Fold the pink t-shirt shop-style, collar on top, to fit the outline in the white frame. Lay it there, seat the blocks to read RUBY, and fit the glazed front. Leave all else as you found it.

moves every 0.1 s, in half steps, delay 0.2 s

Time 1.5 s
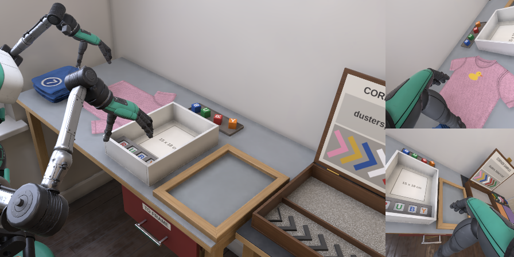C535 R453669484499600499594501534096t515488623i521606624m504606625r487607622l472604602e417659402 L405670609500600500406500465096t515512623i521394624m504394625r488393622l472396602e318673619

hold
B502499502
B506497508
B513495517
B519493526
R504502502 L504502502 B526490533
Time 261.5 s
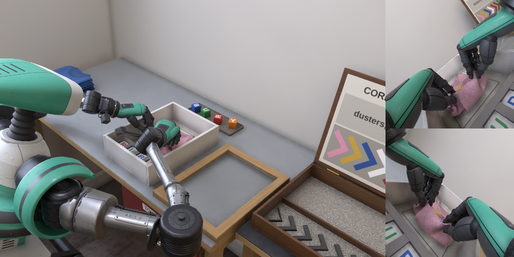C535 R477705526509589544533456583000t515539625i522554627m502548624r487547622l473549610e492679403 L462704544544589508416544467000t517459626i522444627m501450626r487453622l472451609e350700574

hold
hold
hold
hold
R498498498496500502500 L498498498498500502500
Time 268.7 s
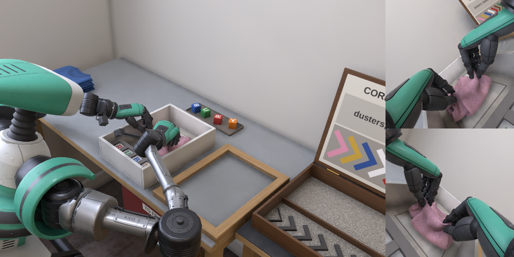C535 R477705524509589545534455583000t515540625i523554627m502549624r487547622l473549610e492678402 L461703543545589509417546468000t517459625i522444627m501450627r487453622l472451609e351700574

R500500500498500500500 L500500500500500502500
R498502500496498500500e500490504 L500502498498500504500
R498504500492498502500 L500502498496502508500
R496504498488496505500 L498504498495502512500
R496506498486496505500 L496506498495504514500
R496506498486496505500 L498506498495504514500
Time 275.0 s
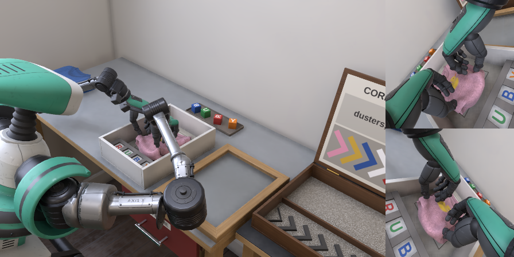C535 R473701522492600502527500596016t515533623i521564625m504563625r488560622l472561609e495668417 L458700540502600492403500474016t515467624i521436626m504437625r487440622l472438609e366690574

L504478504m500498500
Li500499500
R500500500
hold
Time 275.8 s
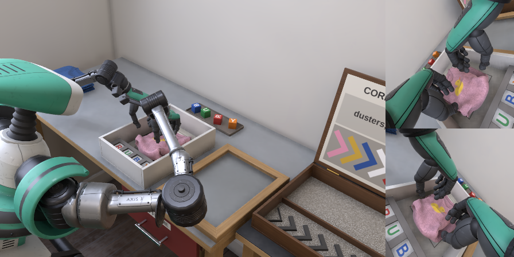C535 R474696521493600503532499595024t515527624i521566626m504566625r488567622l472569609e494666416 L459695541503600493404501473025t515473624i521433626m504433625r487433622l472431609e368686574

R513478485502510496500 L513476513504498498500
R515476485500512496500 L515474517
R519474485500512496500 L517472519502498498500
R521474483502514496500 L519474521504498500500
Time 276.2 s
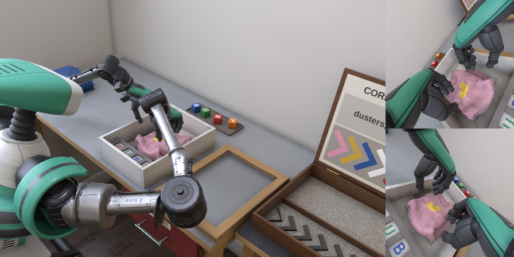C535 R477691518496600505539497592024t515527624i521566626m504566625r488567622l472569609e494665414 L461690544503600495404502473025t515473624i521433626m504433625r487433622l472431609e370684574

R523474481502514496500 L521476521504498498500
R523476481502514496500 L523478523504498498500
R523478481502514496500 L523480525504498498500
R523480481500516496500 L525484525504496498500
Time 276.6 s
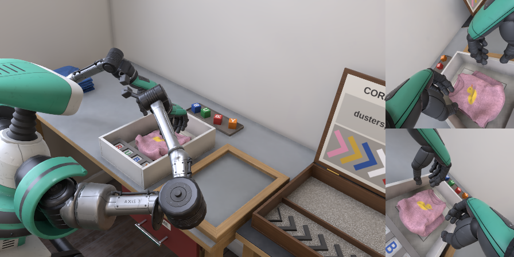C535 R482686515499600506548495588024t515527624i521566626m504566625r488567622l472569609e493663411 L466685549504600497404503471025t515473624i521433626m504433625r487433622l472431609e373681573

R525482481500516496500 L525486525504496498500
R525484483500514496500 L525488525504496498500
R525486483500512496500 L525488525504496498500
R523488483500512496500 L525492523504496498500
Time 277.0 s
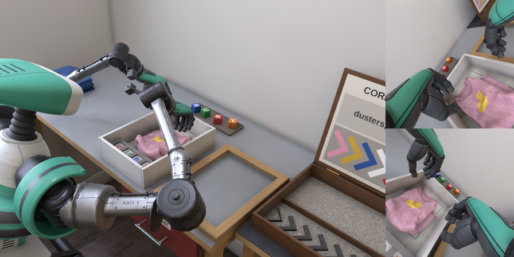C535 R487683511502600507556493582024t515527624i521566626m504566625r488567622l472569609e492662409 L471682554505600500405505469025t515473624i521433626m504433625r487433622l472431609e377678572

R521488485502512496500 L525494521
R519492487502510498500 L521496519502496498500
R515494489500508498500 L517496515
R510496493 L511498509502498498500
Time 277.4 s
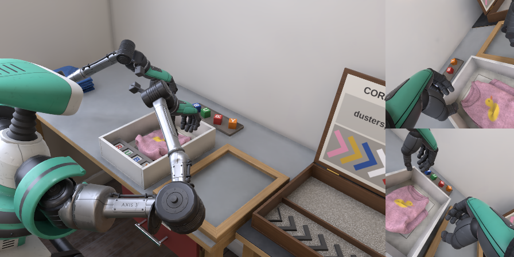C535 R492681508505600507562491578024t515527624i521566626m504566625r488567622l472569609e492662407 L476681559506600501406506467025t515473624i521433626m504433625r487433622l472431609e380677571

hold
L500498500
hold
hold
R496500502500498502500t500495500i500505500m500505500r500505500l500505500 L494502494498500502500t500505500i500495500m500495500r500495500l501495500
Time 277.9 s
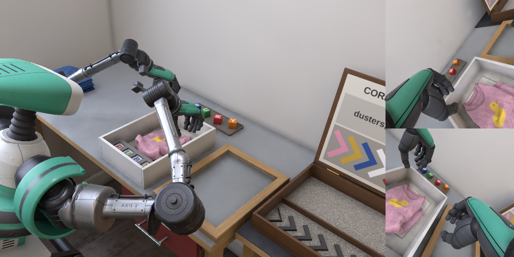C535 R493680507505600507564492576024t515527624i521566626m504566625r488567622l472569609e492662406 L477681560507600502406507466025t515473624i521433626m504433625r487433622l472431609e380677570

R492502504498496504500t500493500i500506500m500507500r500506500l500506500 L489504491496502502500t500506500i500494500m500494500r500494500l501494500
R488504509498492504500i500505500l500505500 L485506485494504502500
R485504511498490504500 L483506483494504504500
R483506513498488506500 L481508483492504504500e488502505
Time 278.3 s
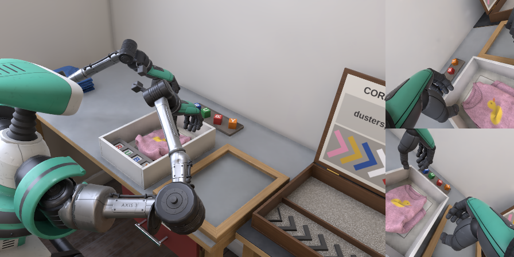C535 R492681508503600506562493578036t515521624i521572626m504573625r488572622l472575609e492662407 L476682558506600500406505467036t515478624i521428626m504428625r487428622l473425609e379678571

R483508513498488508500 L479510481492504504500
R483512515498488508500 L479512481492504504500
R481514515498488508500 L479516479490506507500
R483516517498486508500 L479516481490506507500
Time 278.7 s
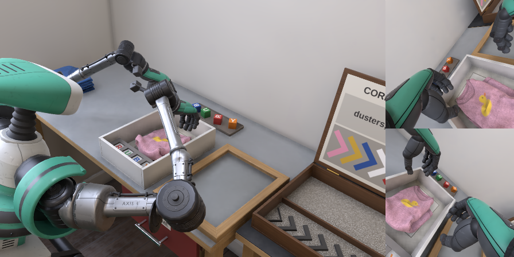C535 R488683511498600505556497583038t515521624i521573626m504573625r488573622l472575609e493663409 L471684554503600495405501470037t515479624i521428626m504427625r487427622l473425609e377679571

R481518519498484508500 L479516479490506505500
R481518519496484508500 L479516479490504505500
R481518519496486508500 L481518481490504507500
R481522521496488508500e503500520 L483522483492502506500
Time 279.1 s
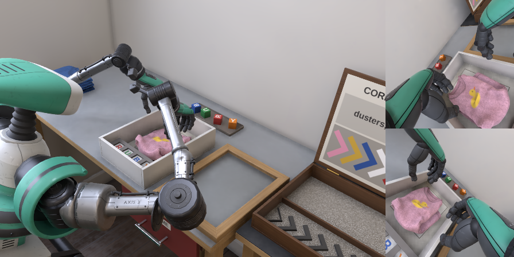C535 R484686514492600502547502588038t515521624i521573626m504573625r488573622l472575609e493664412 L467687550499599488404496474037t515479624i521428626m504427625r487427622l473425609e375682572

R481526521495488510500 L483524483494500506500
R483526521493488510500 L483524483494500506500
R481528521494488508500 L485524485494500506500
R483530519494490508500 L485526487494500506500
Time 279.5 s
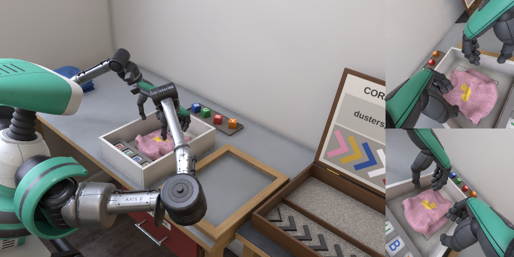C535 R480691518485599497538508592038t515521624i521573626m504573625r488573622l472575609e494665417 L464692546495598483404490474037t515479624i521428626m504427625r487427622l473425609e374685573

R485532519494490508500 L487526487494500506500
R487530519494490508500 L487524489494500506500
R487530517494492506500 L489522491494498504500
R489526515496494506500 L492520492496498504500
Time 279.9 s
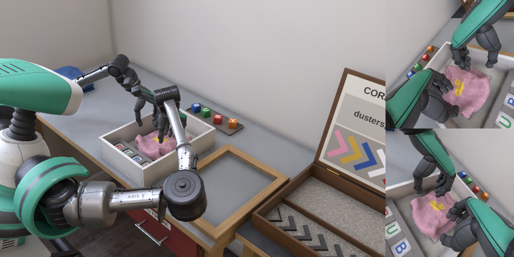C535 R477697522480598492531514594038t515521624i521573626m504573625r488573622l472575609e495667422 L461697543490597480404485475037t515479624i521428626m504427625r487427622l473425609e372688573

R491522512496494504500 L494518492
R494512508 L496510494498500502500
hold
hold
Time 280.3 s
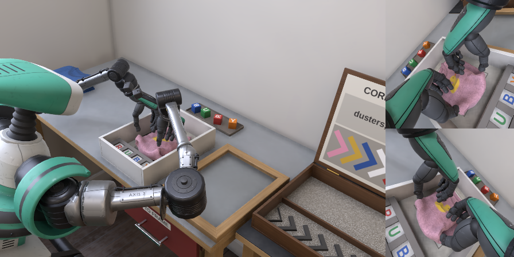C535 R475702525477597488527518595038t515521624i521573626m504573625r488573622l472575609e495668426 L460701542489597478405483474037t515479624i521428626m504427625r487427622l473425609e371689573

hold
R500502498 L500502500
R500506500 L500506500
R500510500 L500512500
R500510500 L500512500
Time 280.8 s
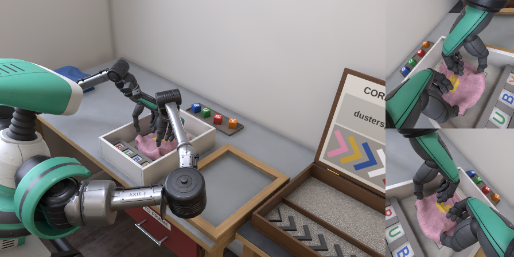C535 R475702525477597489527517595038t515521624i521573626m504573625r488573622l472575609e495669425 L460701542488597477405483474037t515479624i521428626m504427625r487427622l473425609e371690573

R500512498 L500512500
R498512500 L500510500e494498502
R498512500 L500512500
R500510500500498500500 L498510500
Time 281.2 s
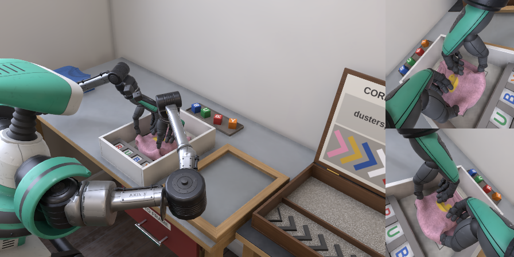C535 R475705524477597488527518595038t515521624i521573626m504573625r488573622l472575609e495670425 L460704542488597477405483475037t515479624i521428626m504427625r487427622l473425609e370691573

R500512498 L498512500500502500500
R500512500 L500512500
R500512500 L500512500
R500510500502500500500 L500512498
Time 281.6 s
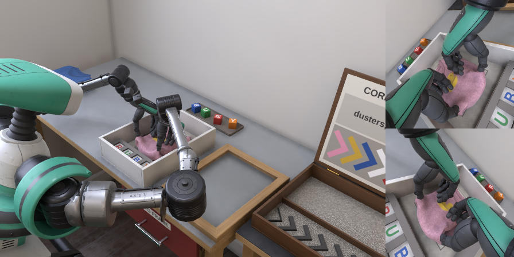C535 R475707524477597488526518595038t515521624i521573626m504573625r488573622l472575609e495671425 L460706542488597477405483475037t515479624i521428626m504427625r487427622l473425609e369691573

R500510500 L500510500
R500510500 L500512500
R500512500 L498512500
R498512498 L498512498
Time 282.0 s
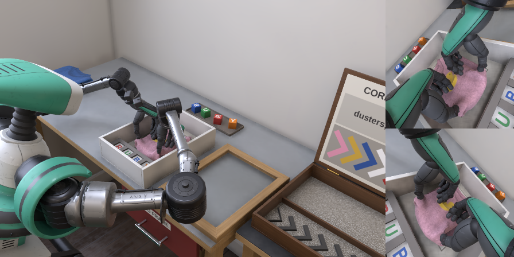C535 R475710525477597489526517595038t515521624i521573626m504573625r488573622l472575609e495672424 L460709542488597477405483475037t515479624i521428626m504427625r487427622l473425609e369693573

R498512498 L500510498
R500512500 L500510500
R500512500 L500512500
R500510500 L500512500
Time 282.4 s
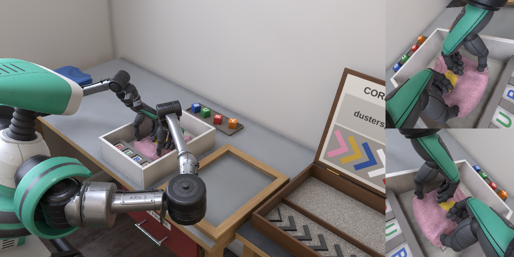C535 R475712524478597489526517595038t515520624i521573626m504573625r488573622l472575609e495673424 L460711542488597477405483475037t515479624i521428626m504427625r487427622l473425609e368694573

Rr499501500
hold
hold
hold
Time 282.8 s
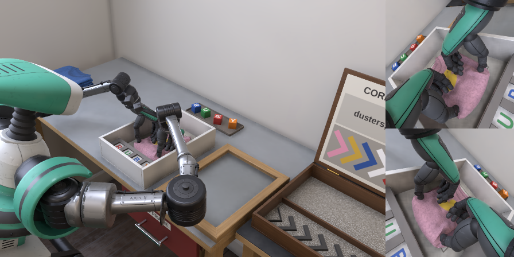C535 R475713525478597489526516595037t515520624i521573626m504572625r487573622l472575609e495673424 L460712542489597478405483475037t515479624i521428626m504428625r487427622l473425609e368694573

R502504500 L500502502r501499500
R504504504m499501501 L502502504
R506502506r500501499 L506502506
R508502508 L508504508r500499500
R508504508 L508504508
R508504508m500502501r500502501 L508504508
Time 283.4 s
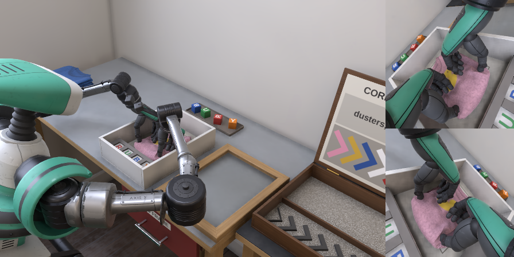C535 R476713525478597489526516595037t515520624i521573626m504572625r487573621l472575609e495673425 L461712543488597478405483475036t515479624i521428626m504428625r488428621l473425609e368694572

R506504508m500503501 L509504510m499498501r499498501
R508504508r501502501 L509504510
R506504506
Ri500501499m500504501 Lm500497501
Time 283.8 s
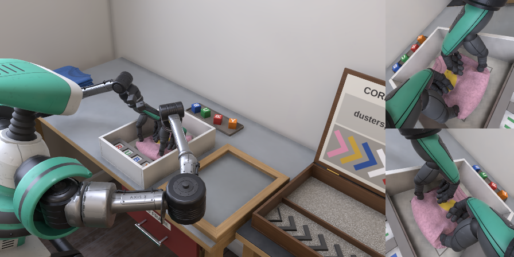C535 R477713527478597489526516595037t515520624i521573626m504572625r488574621l472575609e495673426 L462712544488597477405483475036t515479624i521428626m504429625r488428621l473425609e369694572

hold
Ri500501500 Lr500497501
Rr499501500
R502504502t500503500i500499501m500499501r499498500l500497500 L502504504t500498500i500503500m500501501r500502500l500502500
Rt500505500i500496500m500496500r500495500l500495500 Lt500495500i500505500m500504500r500505500l500505500
R504504504t500505500i500495500m500495500l500495500 L504504506i500506500m500505500r500505500
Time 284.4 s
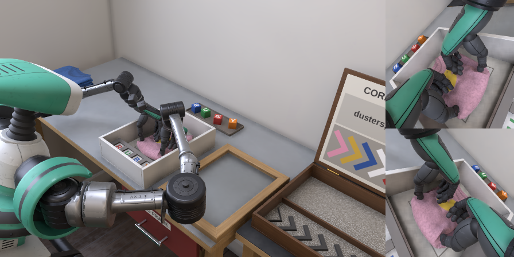C535 R478713527478597489526516595037t515521624i521573625m504572625r487573621l472574609e495673426 L462712545489597478405483475036t515479624i521428626m504429625r488428622l473425609e369694572

R506502504t500504500i500495500m500495500r500495500l500495500 L504504506t500496500i500506500m500505500r500505500l500505500
R504502504498500502500t500504500i500496500m500496500r500495500l500495500 L504502506t500496500i500506500m500504500r500505500l500505500
R504502504t500504500i500495500m500496500r500496500l500495500 L504502504i500506500m500504500r500504500l500505500
R504504504t500504500i500495500m500496500r500495500l500495500 L504504506t500496500i500506499m500504500r500504500l500505500
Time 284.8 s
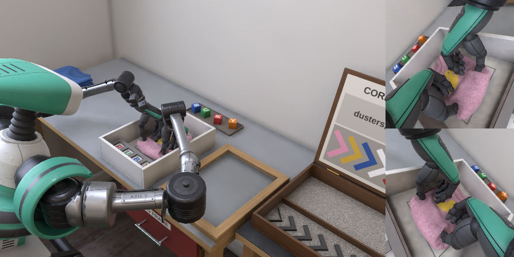C535 R479713528478597489526517595025t515527624i521567625m504565625r488566621l472568609e495673427 L463713546488597477405483475023t515473624i521436626m504435625r488435621l473432609e370694572

R504502504500500500500t500504500i500495500m500496500r500496500l500495500 Lt500496500i500506499m500504500r500504500l500505500
R504502504t500504500i500495500m500496501r500496500l500495500 L502502506t500496500i500505500m500504501r500504500l500505500
R504502504t500505500i500495500m500496501r500496500l500495500 L504502504t500496500m500504500r500504500l500505500
R504502504t500505500i500495500m500496500r500496500l500495500 L504502504t500495500i500504500m500504500r500504500l500505500
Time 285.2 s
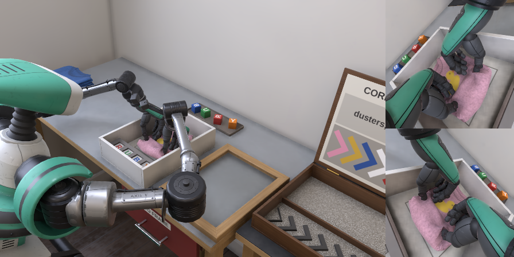C535 R479714529477597489526517595014t515531624i521561625m504560625r488561621l472561609e495674428 L464713546488597477405483475013t515469624i521443625m504441625r488441621l473439609e370694572

R504502504t500505500i500495500m499495500r500496500l500495500 L504502504t499495500i500505500m500505500r499504500l500505500
R504502504t500505500i500494500m499495500r500496500l501495500 L502502506t499494500i500505500r499504500l500505500
Rt499505500i500494500m500495500r500496500l501495500 L502502504t500494500i500506499m500504500r500504500l500505500
Rt499505500i500494499m500495500r500496500l500495500 Lt500493499i500506498m500505500r500504500l500505500
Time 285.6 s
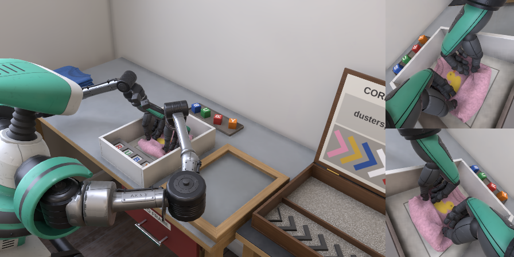C535 R480714530477597489526517595002t516537625i521554626m504554625r488556621l472555609e495674429 L465713547488597477405483475004t515465625i521447626m504446625r487446621l472445609e371694572

R500502500t500506500i500493498m500495500r500495500l500496500 L500502500t500492499r500505500l500504500
Rt500508499m500496500r500495500 Lt500496499m500505500r500505500
Rt500507499i499497499m500499500r500495500 Lt500487496i498506498m500502499
Rt501519493i498489496m501496498 Lt502472489i497514494m500506496
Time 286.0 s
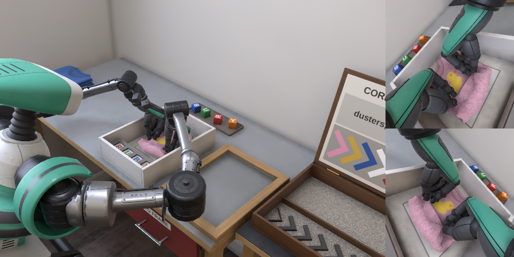C535 R480714530477597489526517595000t515539626i522552626m504548625r488550622l472549609e495674429 L465713547488597477405483475000t515464626i522449626m504450626r487452621l472450609e371694572

Rt503533484i497481492m501493496 Lt505460480i497521490m501509494
Rt505541476i497474488m501490494 Lt506458477i499524488m501510494
Rt506535478
Rt506532480
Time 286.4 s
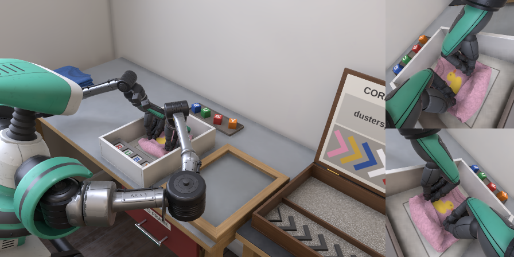C535 R480714530477597489526517595000t514549623i522547625m504547625r488547622l472549609e495674429 L465713547488597477405483475000t515461625i521449626m506450625r487453621l472451609e371694572

L500502500t505460477
hold
R500496498i497481490 L500498500
R500492498502500498500 L500494498502500498500
R500486498504500498500 L500488498
R500484498504500498500 L498484498504500496500
R498482496504500498500 L498480498502500496500
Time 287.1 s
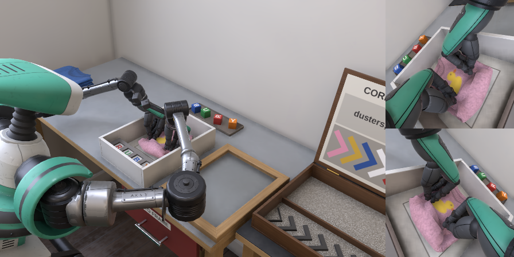C535 R480713530478597490526516595000t513550622i522547625m504547625r488547622l472549609e495673428 L465712547489597478405483475000t515460625i521449626m506450625r487453621l472451609e371694572

R498482496t507531481 L500482498502500496500
R498484496502500498500 L500484498502500496500
R500486498502500498500 L500486498502500496500
hold
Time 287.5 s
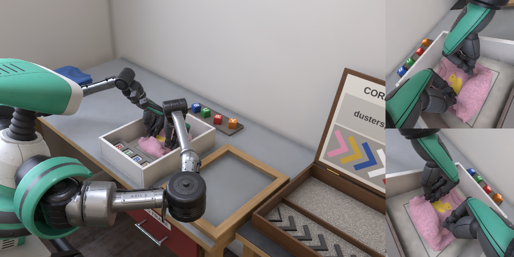C535 R480710529479597492526514596000t513550622i522547625m504547625r488547622l472549609e495672427 L465709547491597480404486475000t515460625i521449626m506450625r487453621l472451609e371692572

Rt502494502i499503501m500503501r500504500l500502500
Rt501493502i500504501l500504500
Rm500503501
Rt501501499i500498499m500501500
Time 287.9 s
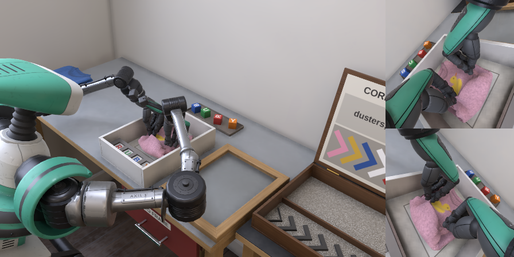C535 R480708529480598493526513596000t513548623i522550625m504548625r488549621l473550609e495672427 L465708547493598480404488475000t515460625i521449626m506450625r487453621l472451609e371692572

R498498500t500498500i501500501m499502501
Rt500496500i501502501m499503501
Rt500495501i501502501
Rt500498499i501500500
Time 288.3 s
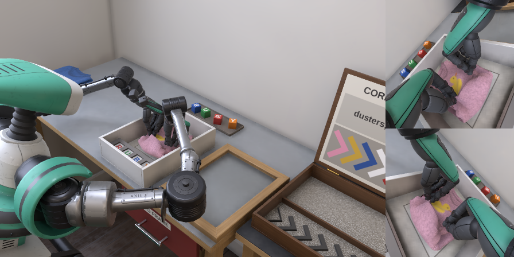C535 R480708529480598493526513596000t513548622i523550625m503549625r488551622l472553609e495672427 L465708547493598480404488475000t515460625i521449626m506450625r487453621l472451609e371692572

Rt500497500i501500500
Rt499498500m499502502
R498496498502500500500t499495501i501504501m498505502r499503500l500502500
R496492498t499486502i501513503m498512502r499509500l499510501
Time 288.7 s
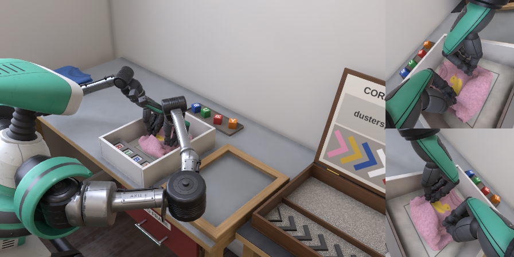C535 R480708529480598493526513596000t513547621i524549625m503549625r488551622l472553609e495672427 L465708547493598480404488475000t515460625i521449626m506450625r487453621l472451609e371692572

R494488498504500500500t500477502i501521503m499519501r499520502l498516501
R494486498t501479501i501519501m501517500r500514501l499515500
R492486498504500500500i500515499r500506499l501510499
R492488498504500500500t501495500i499509498m502504499r501504499l502506499
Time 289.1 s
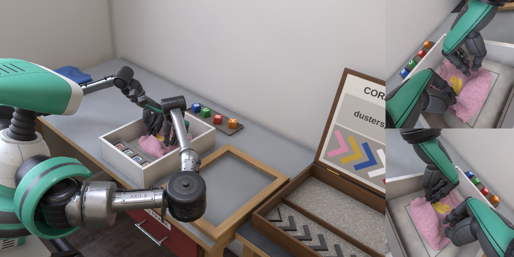C535 R479707529480598494526511596020t512529623i524562628m501566627r487565623l471566610e495672426 L465708547493598480404488475000t515460625i521449626m506450625r487453621l472451609e371692572

R490490499504500500500i498504498
R492494498504500502500t501500501i498500499
R490498499504500502500t501501501
R488504499504500500500i499499500
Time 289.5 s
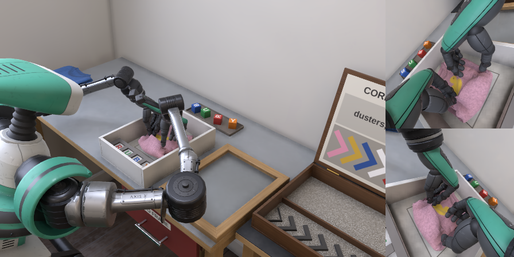C535 R478704529480598497526508596037t513521623i523573626m503572626r488571622l473574609e495671425 L465708547493598480404488475000t515460625i521449626m506450625r487453621l472451609e371692572

R488508499
R490514499502500500500t501501500i499499499m501499499
R494516498502500500500
R498516498
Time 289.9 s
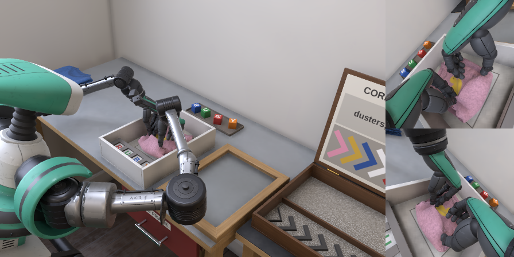C535 R476706529480598499526506596036t514522624i522572626m503572626r488571622l473574609e495672424 L465708547493598480404488475000t515460625i521449626m506450625r487453621l472451609e371692572

R500514500
R498514500
R498512500
R500512500
